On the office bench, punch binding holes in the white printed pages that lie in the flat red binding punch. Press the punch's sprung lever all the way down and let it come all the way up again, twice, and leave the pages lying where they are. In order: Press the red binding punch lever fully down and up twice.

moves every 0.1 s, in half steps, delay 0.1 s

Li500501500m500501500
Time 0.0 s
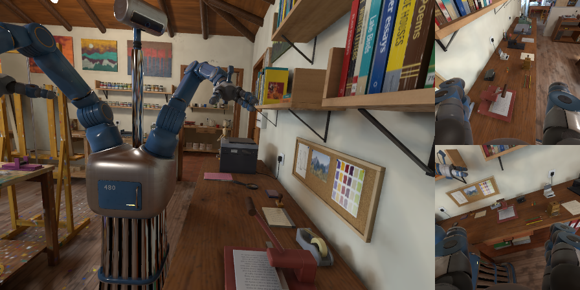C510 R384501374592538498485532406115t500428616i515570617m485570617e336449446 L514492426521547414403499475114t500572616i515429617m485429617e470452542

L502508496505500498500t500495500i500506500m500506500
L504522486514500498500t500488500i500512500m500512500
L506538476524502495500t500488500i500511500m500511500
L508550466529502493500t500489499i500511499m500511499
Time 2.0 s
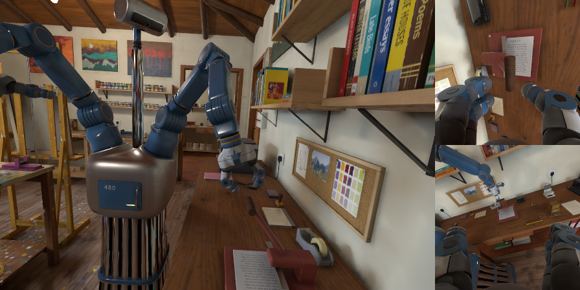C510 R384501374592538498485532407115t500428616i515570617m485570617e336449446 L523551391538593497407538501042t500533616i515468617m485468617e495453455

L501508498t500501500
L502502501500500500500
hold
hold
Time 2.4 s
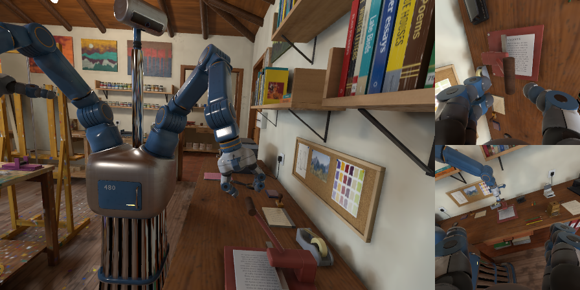C510 R384501374592538498485532406115t500428616i515570617m485570617e336449446 L524552390539592499408539503045t500535616i515467617m485467617e495456452

L500500500
L502512501
L506526501
L506540501
L502546501
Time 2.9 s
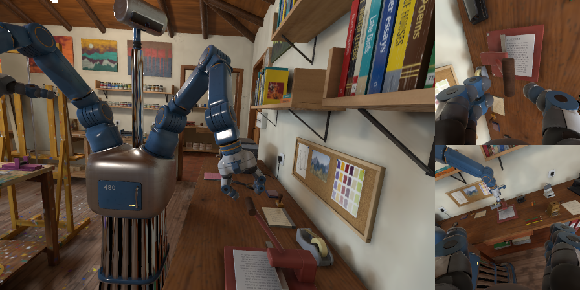C510 R384501374592538498485532406115t500428616i515570617m485570617e336449446 L524555390538592499408538503045t500535616i515467617m485467617e496457451

L488544501
L475538502
L460538502500500500500
L453542503
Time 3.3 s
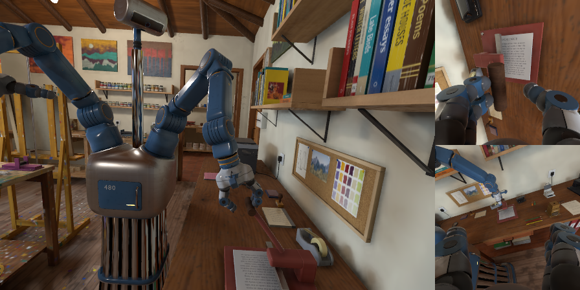C510 R384501374592538498485532406115t500428616i515570617m485570617e336449446 L522565390538592499408538503045t500535616i515467617m485467617e497461447

L451552502
L449558501
L453564503501500503500
L459568504
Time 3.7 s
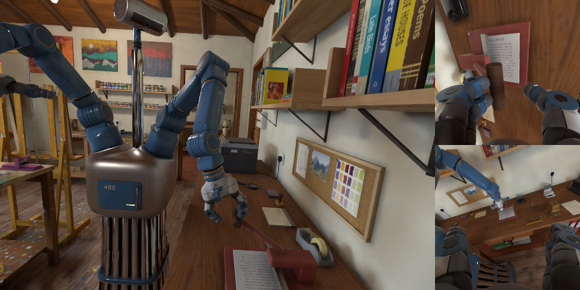C510 R384501374592538498485532406115t500428616i515570617m485570617e336449446 L512575391539592499408539502046t500535616i515466618m485466618e494465440

L469566501
L478562501i500503499m500503499
L486552502
L492544503i500504499m500504499
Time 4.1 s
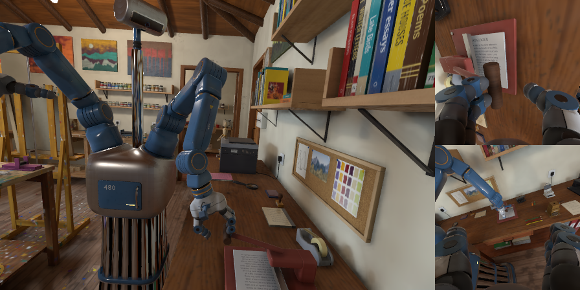C510 R384501374592538498485532406115t500428616i515570617m485570617e336449446 L505588391539592499408539503048t500535616i515464618m485464618e492473432

L495536502
L495532502i500507500m500507500
L497532503
Li500510500m500510500
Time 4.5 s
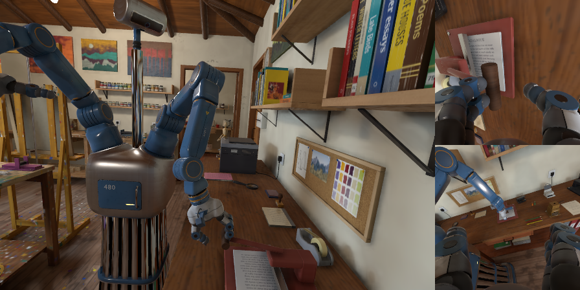C510 R384501375593538498485532406115t500428616i515570617m485570617e336449446 L504592391541591499409541502051t500535616i515461617m485461617e491476429

Li500511500m500511500
Li500512500m500512500
L498526504501500512500i500513499m500513499
L499514502i500514499m500514499
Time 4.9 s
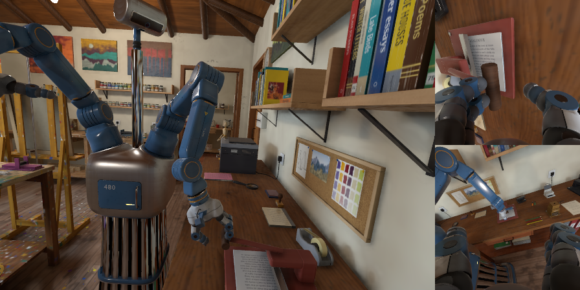C510 R384501375593538498485532406115t500428616i515570617m485570617e336449446 L504592391542591498409542502050t500535616i515462618m484462617e491476429

L501498503i500514499m500514499
L505478502i500514498m500514498
L513456501m500513498
L523436502
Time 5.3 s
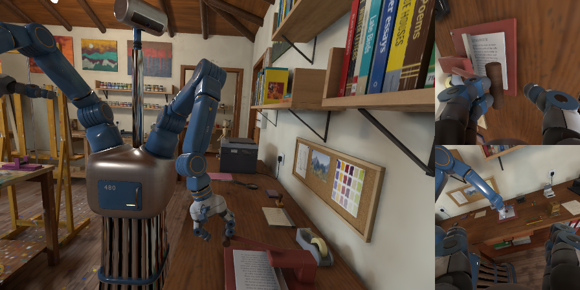C510 R384501374592538498485532407115t500428616i515570617m485570617e336449446 L506587391539592499408539502044t500535616i515468618m485468618e492473431

L532428501
L541430501i500507498m500507498
L548438500500500500500i500505498m500505498e516474542
L549448498i500503498m500503498
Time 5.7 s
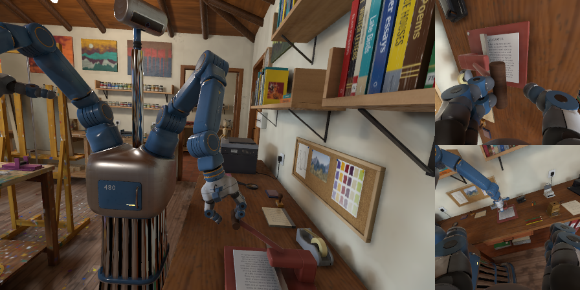C510 R384501374592538498485532406115t500428616i515570617m485570617e336449446 L514572391538592499408538502039t500535616i515473617m485472617e494464440

L547456499i500501499m500501498
L539466500i500499500m500499499
L531474499i500497500m500497500
L524480500i500496500m500496501
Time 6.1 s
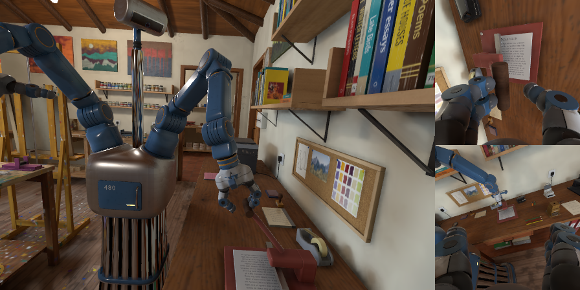C510 R384501374592538498485532406115t500428616i515570617m485570617e336449446 L523564391538592499408538502038t500535616i515474616m485473616e496461447

L515486500i500495501m500494502
L499502502i500495501
L484516502i500496501m500496501
L467526501
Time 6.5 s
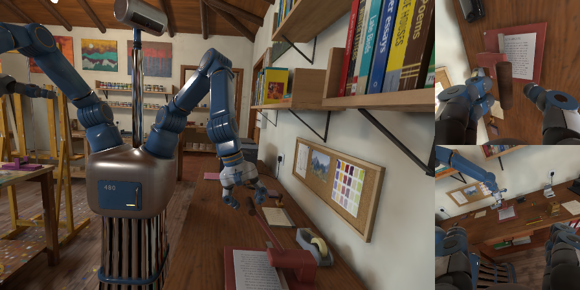C510 R384501374592538498485532406115t500428616i515570617m485570617e336449446 L525563391538592499408538502043t500535616i515469617m485468617e497460448

L453534501
L446546503
L443558501
L445568502501500503500
